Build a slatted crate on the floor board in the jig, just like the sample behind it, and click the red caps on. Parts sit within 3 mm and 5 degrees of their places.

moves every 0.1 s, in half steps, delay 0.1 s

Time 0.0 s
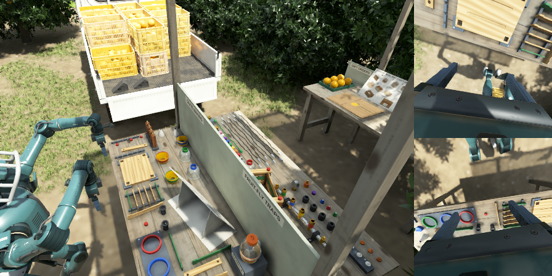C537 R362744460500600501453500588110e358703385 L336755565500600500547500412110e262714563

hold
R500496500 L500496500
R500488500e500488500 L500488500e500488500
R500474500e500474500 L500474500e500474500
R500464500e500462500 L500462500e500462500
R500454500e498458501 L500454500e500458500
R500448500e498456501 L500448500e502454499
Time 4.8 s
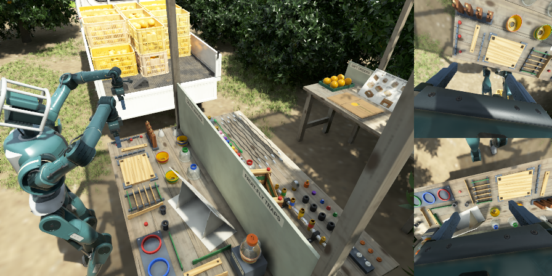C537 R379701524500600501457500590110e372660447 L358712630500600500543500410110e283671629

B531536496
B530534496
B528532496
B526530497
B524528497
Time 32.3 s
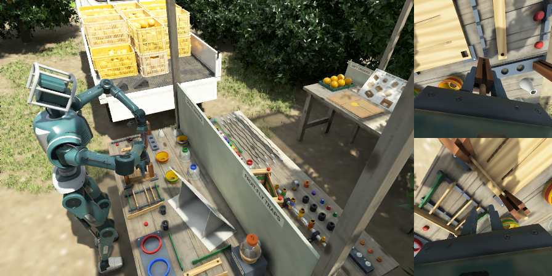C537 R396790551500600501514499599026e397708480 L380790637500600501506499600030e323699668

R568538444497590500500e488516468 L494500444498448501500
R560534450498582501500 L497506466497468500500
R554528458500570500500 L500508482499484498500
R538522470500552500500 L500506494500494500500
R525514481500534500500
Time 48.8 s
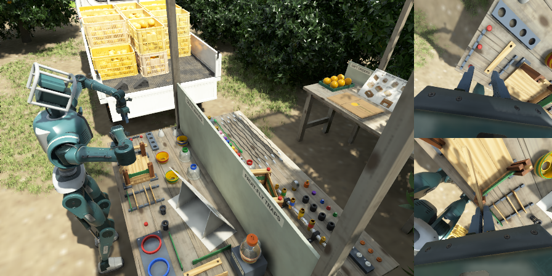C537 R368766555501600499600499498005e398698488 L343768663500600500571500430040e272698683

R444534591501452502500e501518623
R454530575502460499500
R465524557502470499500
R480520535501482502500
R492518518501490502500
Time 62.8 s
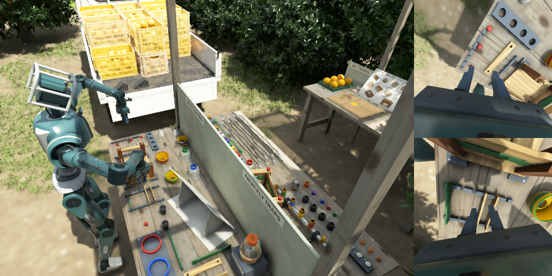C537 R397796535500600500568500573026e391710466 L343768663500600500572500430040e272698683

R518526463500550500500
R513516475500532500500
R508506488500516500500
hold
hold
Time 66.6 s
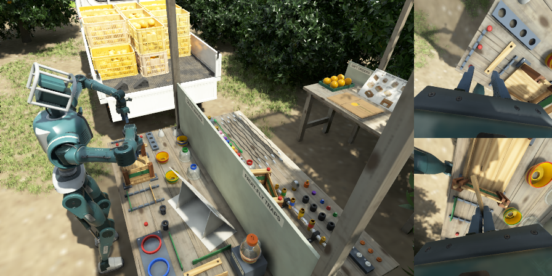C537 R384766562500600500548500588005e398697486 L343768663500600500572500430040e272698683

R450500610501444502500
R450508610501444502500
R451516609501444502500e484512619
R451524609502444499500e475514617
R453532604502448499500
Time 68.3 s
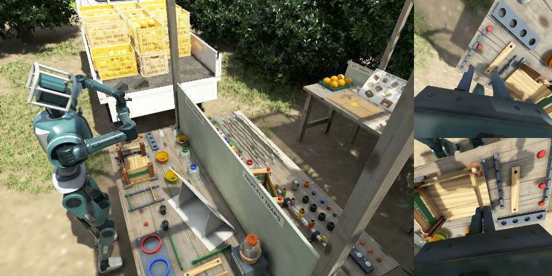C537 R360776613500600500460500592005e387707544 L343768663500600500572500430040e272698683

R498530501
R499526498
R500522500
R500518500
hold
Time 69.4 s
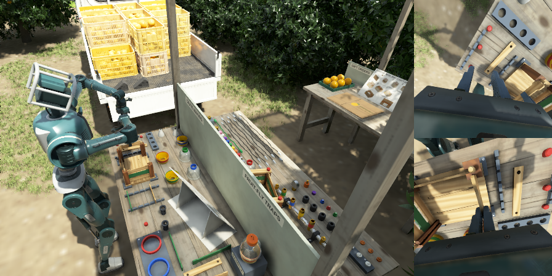C537 R360784614500600501459499591005e387711545 L343768663500600500572500430040e272698683

R500550500
R500558500
R500564500
R498564501
R500560500
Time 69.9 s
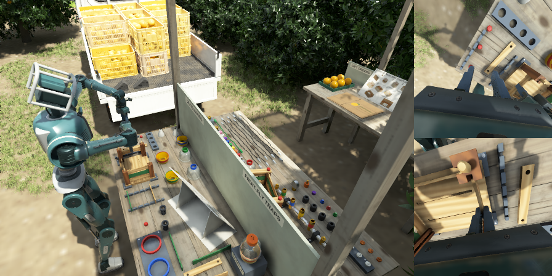C537 R360799613500600501459499591005e385718546 L343768663500600500572500430040e272698683

R500554500
R500542500
R500528500500500500517
R500514500
hold
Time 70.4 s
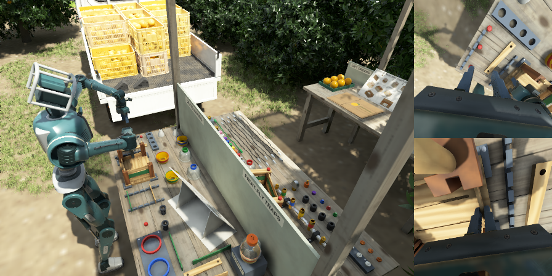C537 R360810614500600501459499591013e382725547 L343768663500600500572500430040e272698683

hold
hold
hold
R500482500
R500462500
R500436500
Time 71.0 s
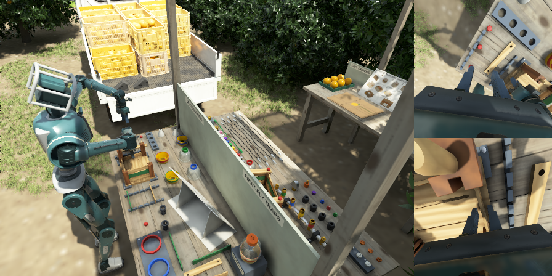C537 R360808614500600501459499591022e383725547 L343768663500600500572500430040e272698683

R502418499
R502404499500502500500
R502406490500504500504
R507424465500516500500
R510446436498530501500
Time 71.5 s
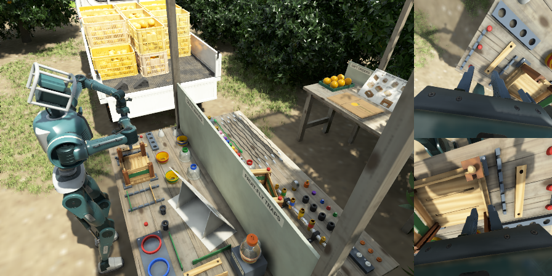C537 R360788613501600502460499592025e387713544 L343768663500600500572500430040e272698683

R515458410498542501500
R517464395498548501500
R518466386498552501500e534462399
R518468384498554501500
R518474384497554500500
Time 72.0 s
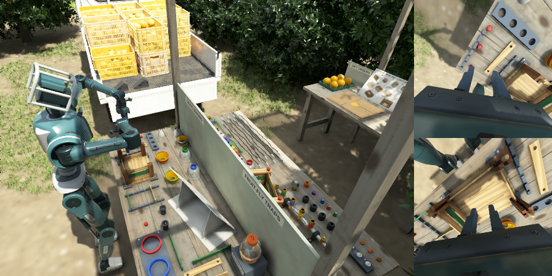C537 R364776590500600501496499600026e397703523 L343768663500600500572500430040e272698683

R520484382497554500500
R520502382498554501500
R519522385498554501500
R516542391498550501500
R514556398497548500500
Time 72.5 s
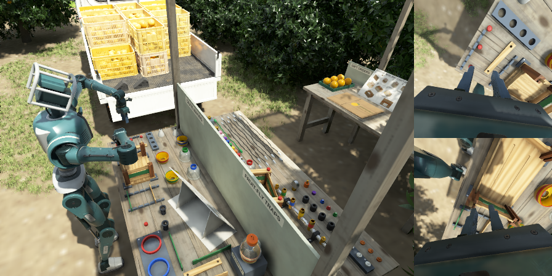C537 R370775556500600501548499588026e399701492 L343768663500600500572500430040e272698683

R514564400497546500500e472528397
R514566400500546500500
R515566402500544500500
R514564406498542501500
R513558417497538500500
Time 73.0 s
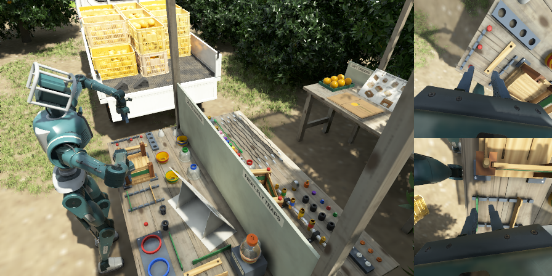C537 R374790533500600501577500564026e390709464 L343768663500600500572500430040e272697683

R511548427499534498500
R508536448500524500500
R505524466500516500500
R504512483
hold
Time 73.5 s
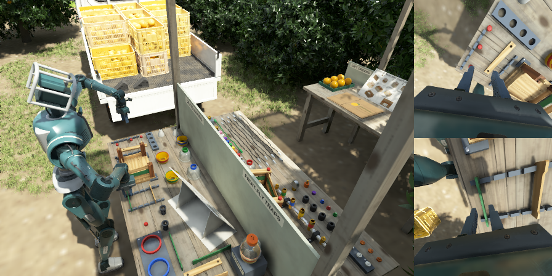C537 R376802516500600500591500542026e379713449 L343768663500600500572500430040e272697683

hold
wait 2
R499514498
R499530498e501518502
R499540496502502499500
R500540497
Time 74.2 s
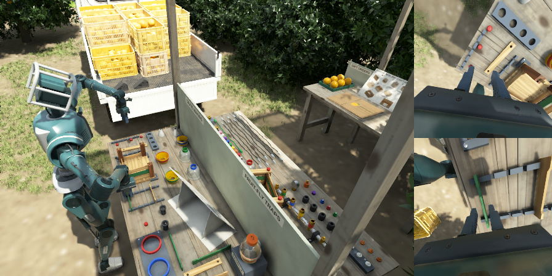C537 R377804515500600500591500541026e379714449 L343768663500600500572500430040e272697684

R499536498
R500528500
R500516500
hold
hold
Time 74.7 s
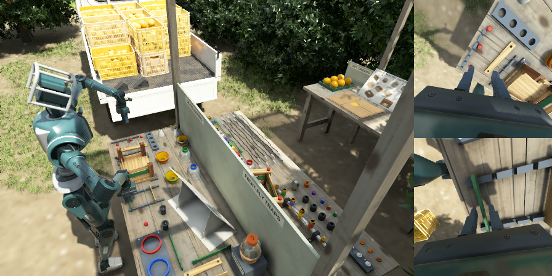C537 R377813515500600501592499540026e380718451 L343768663500600500572500430040e272698683

R500500500500500500474
hold
hold
hold
hold
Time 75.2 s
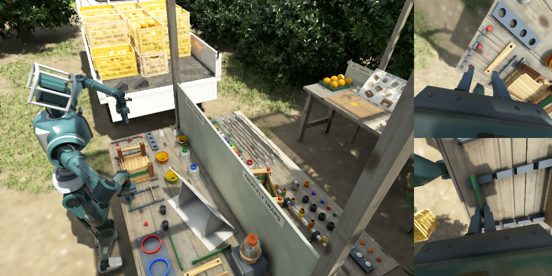C537 R377813515500600501592499540006e380718451 L343768663500600500572500430040e272698683

hold
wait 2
R501480502
R501460507500502500500
R507440526500510500500
R512428545498516501500
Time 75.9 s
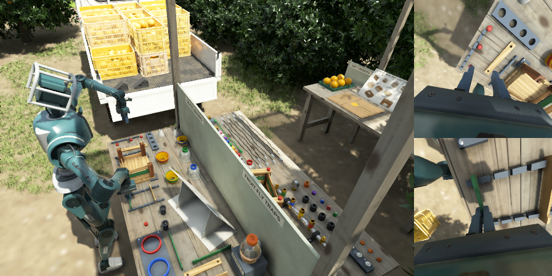C537 R377809515501600501592499540005e379717450 L343768663500600500572500430040e272698683

R518416564498522501500e537474539
R520410575499528498500
R521406579499530498500
R520406581500530500500
R520408584500532500500
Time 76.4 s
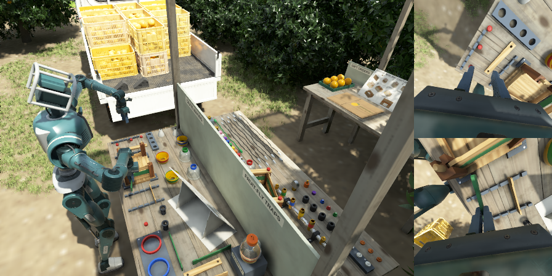C537 R381785534501600500599499517005e388710460 L343768663500600500572500430040e272698683

R518414588500536500500e538460581
R510428600500542500500e539462596
R502446612500546500500e535472610
R493468620500552500500e527484625
R487486622500556500500e516492629
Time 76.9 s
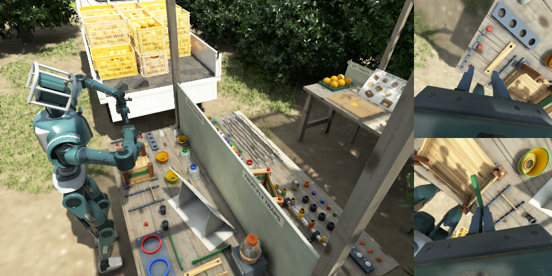C537 R384766560500600499598500480005e398701483 L343768663500600500572500430040e272697683

R480496623502558499500
R473506624502558499500
R460516619502558499500
R451524614502558499500
R442530604502556499500
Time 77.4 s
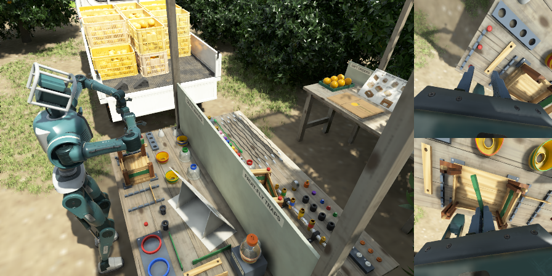C537 R376766592500600499575500433005e398702517 L343768663500600500572500430040e272698683

R438536593502552499500
R445534577502544499500
R453528559502534499500
R472522535503522500500
R486518517501510502500
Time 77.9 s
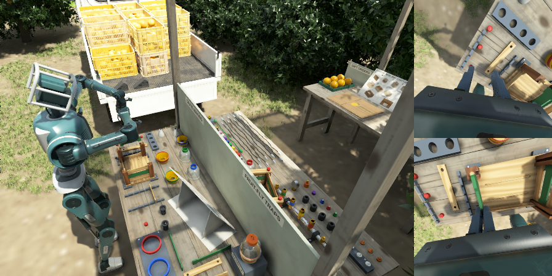C537 R361774612500600500543500410005e389707542 L343768663500600500572500430040e272698683

R497512505500504500500
hold
hold
hold
hold
R497510500
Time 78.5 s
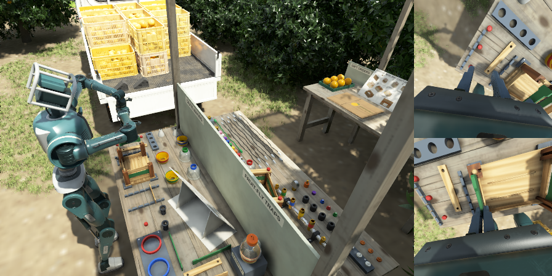C537 R360776614500600500540500408005e387709544 L343768663500600500572500430040e272698683

R493520498
R495528497
R499530498
R500528500
R500520500
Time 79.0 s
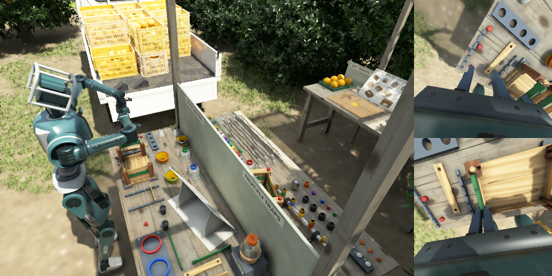C537 R360782613500600500540500409005e387711545 L343768663500600500572500430040e272698683

R500512500
R500504500
hold
hold
R500514500
R500530500
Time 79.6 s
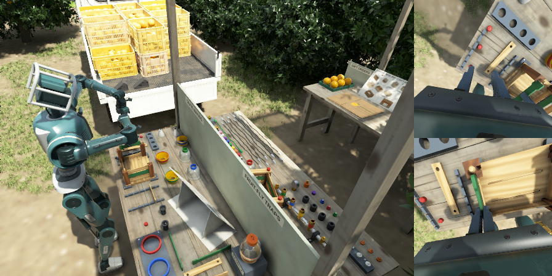C537 R360784613500600500540500409005e387713545 L343768663500600500572500430040e272698683

R499546498
R500552500501500502500
R500554500
R500548500
R497536500
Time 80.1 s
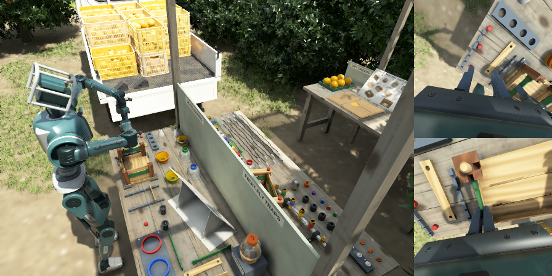C537 R360795613499600500540500409005e385719545 L343768663500600500572500430040e272698683

R498524501500500500517
R500512500
hold
hold
hold
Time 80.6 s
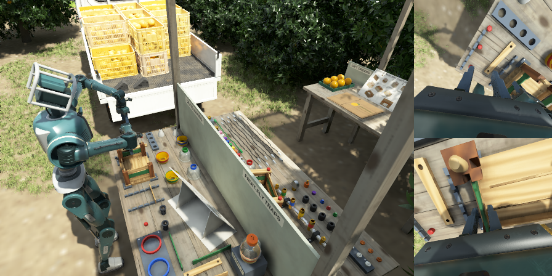C537 R360801613499600500540500409022e384723546 L343768663500600500572500430040e272698683

hold
R501482502
R501462502
R500440500
R503426497500498500504
R513430481500488500500
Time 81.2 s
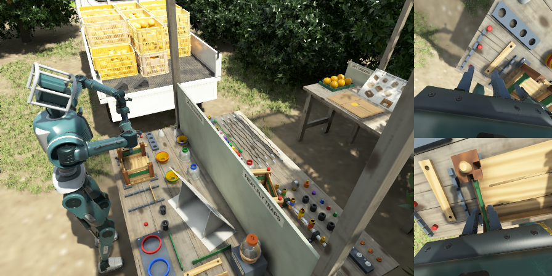C537 R360794613499600500540500409022e386719545 L343768663500600500572500430040e272698683

R526444459500478500500
R537462433500464500500
R552474413500454500500e543466412
R558484402500448500500
R558488399498446501500
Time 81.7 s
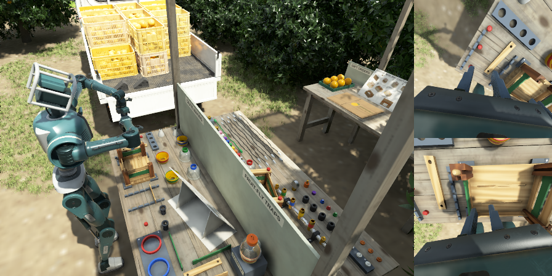C537 R367781601500600501561501421026e394709532 L343768663500600500572500430040e272698683

R557492398498444501500
R560494398500444500500
R558498399500446500500
R558502399500446500500
R558510399498444501500
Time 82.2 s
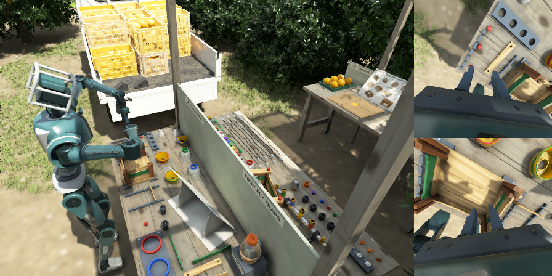C537 R383779574500600501592501460026e400705502 L343768663500600500572500430040e272698683

R557522401498446501500
R555538405500448500500e479506409
R552550410500450500500
R550560414499452498500
R545566421500456500500
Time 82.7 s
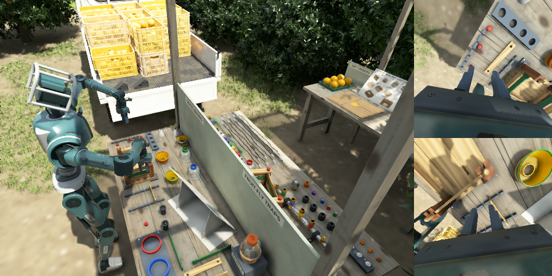C537 R398786548499600500600501507026e396707477 L343768663500600500572500430040e272698683

R540564431500462500500
R534556441500468500500
R523540459500476500500
R516524473500484500500
R508512488
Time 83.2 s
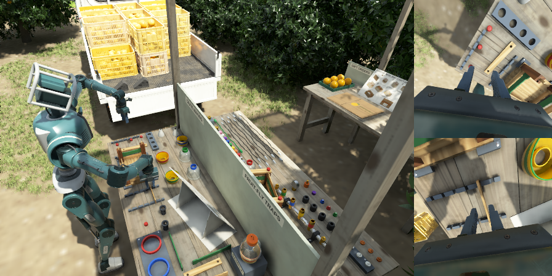C537 R408801532499600500593501538026e391712466 L343768663500600500572500430040e272698683

hold
hold
hold
hold
R502514499500500497500
R503528497
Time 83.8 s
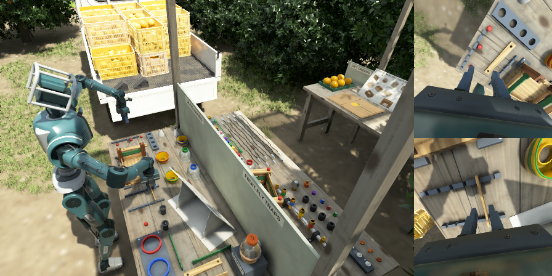C537 R409802530499600500591501540026e391713466 L343768663500600500572500430040e272698683

R502538496
R503540497e505512512
R502536499e505510512
R500528500e504510510
R500516500
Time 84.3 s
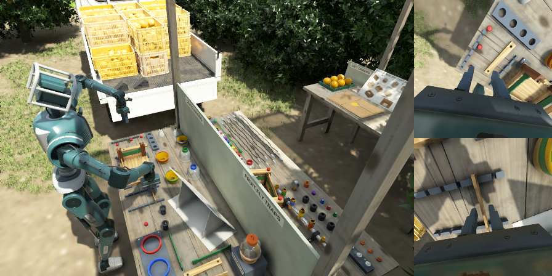C537 R410812529500600500591500541026e392716468 L343768663500600500572500430040e272698683

hold
hold
R498500501502500499474
hold
R500500500500500500500
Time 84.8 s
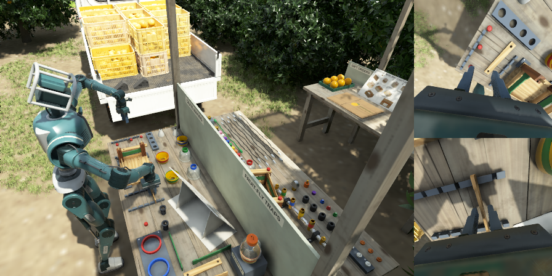C537 R410813529501600501591499541018e392717469 L343768663500600500572500430040e272698683

hold
R500500500
hold
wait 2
R498480501
R498460504500502500500
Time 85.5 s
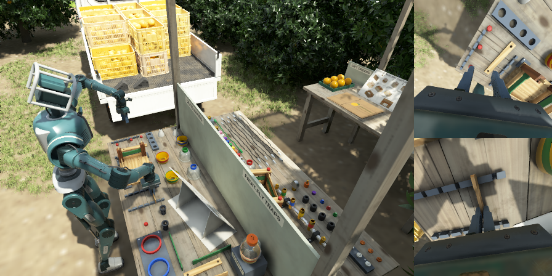C537 R410813529501600500591499541005e392717469 L343768663500600500572500430040e272698683

R492436518500510500500
R482422531500518500500
R474406546500524500500
R469398553498528501500e513460521
R468394557498530501500e514454528
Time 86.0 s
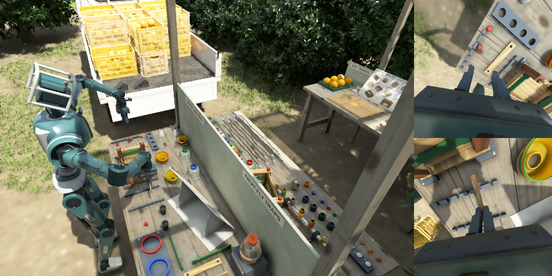C537 R405793537501600501596499527005e392711467 L343768663500600500572500430040e272698683

R468394557500530500500e513454534
R464396563500532500500
R461402568500536500500
R453420580498542501500
R448440593500550500500
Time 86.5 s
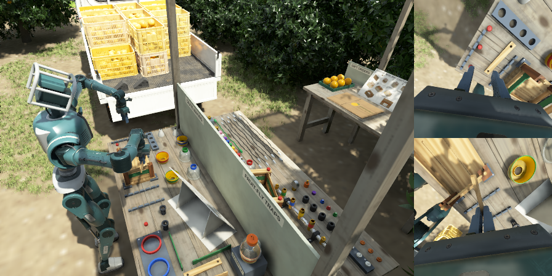C537 R397769551501600500600499501005e396699477 L343768663500600500572500430040e272698683

R443464602500556500500e515468609
R439484606500558500500
R438500609500558500500
R437512610503560500500
R437524608503558500500
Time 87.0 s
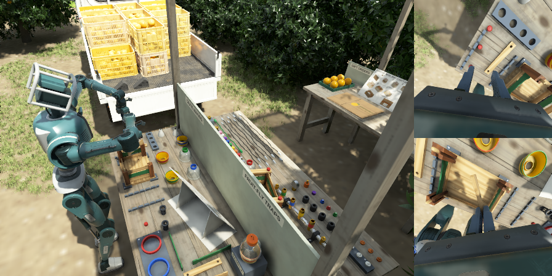C537 R379760581501600499586499449005e398692506 L343768663500600500572500430040e272698683

R439534603502556499500
R443544599500554500500
R447550594502552499500
R456546578503542500500
R466536559503532500500
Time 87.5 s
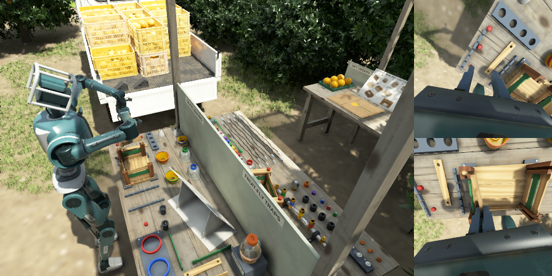C537 R365769604500600499556499417005e391698536 L343768663500600500572500430040e272698683

R480528535502520499500
R492522518500510500500
R498512507500504500500
hold
hold
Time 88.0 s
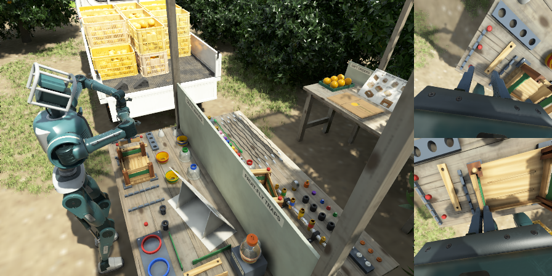C537 R360776614500600500541500409005e386703545 L343768663500600500572500430040e272698683

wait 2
R499512498
R499524498501500502500
R499530498
R500528500
R500524500
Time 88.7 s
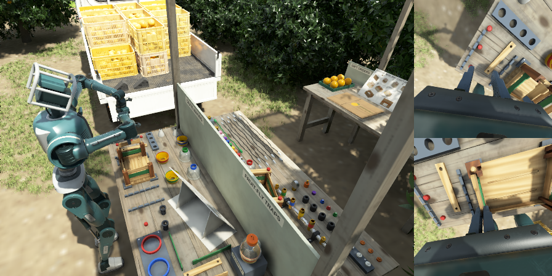C537 R360779613500600500541500409005e387705545 L343768663500600500572500430040e272698683

R499520498
hold
R500504500
hold
hold
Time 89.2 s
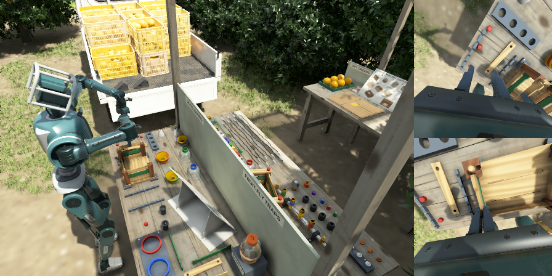C537 R360784613500600501541501409005e386707546 L343768663500600500572500430040e272698683

R500510500
R500522500
R500530500
R500530500
R498524501
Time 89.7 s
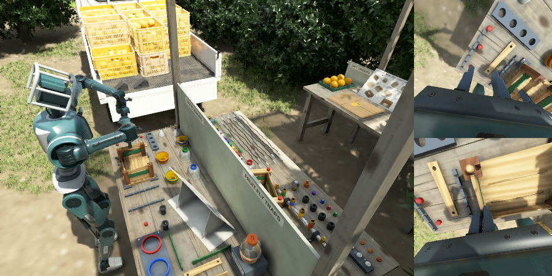C537 R360789613500600500541500409005e386709546 L343768663500600500572500430040e272698683

R500518500500500500517
R500510500
R500504500
hold
hold
